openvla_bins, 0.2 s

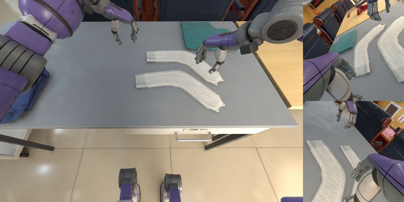R 198 -133 444, 0 50 87, -54 -73 42, 46, tips 15 16 124, 21 77 126, 4 77 126, -13 77 122. L -106 -262 518, 0 50 87, -93 33 -19, 46, tips 15 -16 124, 21 -78 125, 4 -78 125, -13 -78 122. Base. Head 0 60. Camera 1191, 0 -50 -87

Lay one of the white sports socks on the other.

128 128 128 128 128 128 122 128 128 128 128 128 128 128 128 128 128 128 128 128 128 128 128 128 128 123 128 128 128 128 128 128 128 128 128 128 128 128 132 110 128 128 128
